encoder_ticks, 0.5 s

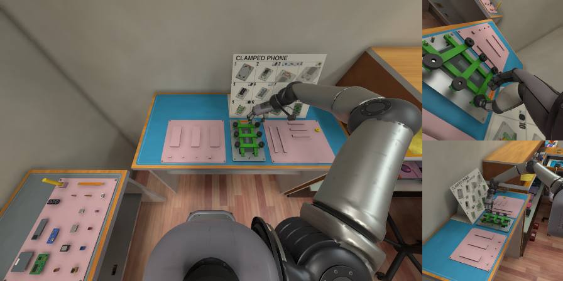R joints 115 39 27 70 -6 -57 -102, 542 -214 73, 1 0 -100, 8 100 0, 31, tips 12 17 104, 20 61 105, 5 61 105, -9 34 56. Torso joints 830. Base. Head 0 59. Camera 119 -2 602, 51 0 -86, 0 -100 0
3353,2488,2356,2839,1984,1395,884,31,12,17,104,20,61,105,5,61,105,-9,34,56,830,0,0,2048,2049,2719

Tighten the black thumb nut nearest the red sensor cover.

3239,2436,2403,2657,1963,1204,716,16,12,27,104,20,50,105,5,50,105,-9,34,56,830,0,0,2048,2049,2719
